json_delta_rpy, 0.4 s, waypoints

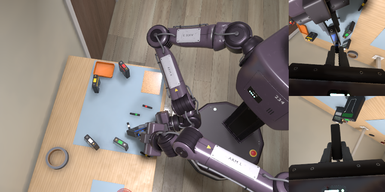R 520 -205 183, 84 -45 -31, 28 84 -47, 22. L 545 -172 258, 17 -52 -84, 65 69 -30, 8. Camera 686 40 1302, -22 -30 -93, -81 58 0

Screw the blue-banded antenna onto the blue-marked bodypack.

{"right": {"position": {"x": 0.8, "y": -0.9, "z": -0.1}, "rotation": {"roll": 0.6, "pitch": 0.4, "yaw": -0.7}, "grip": 0.00}, "left": {"position": {"x": -1.0, "y": -0.1, "z": -0.7}, "rotation": {"roll": 19.9, "pitch": -21.3, "yaw": -49.9}, "grip": 0.05}}
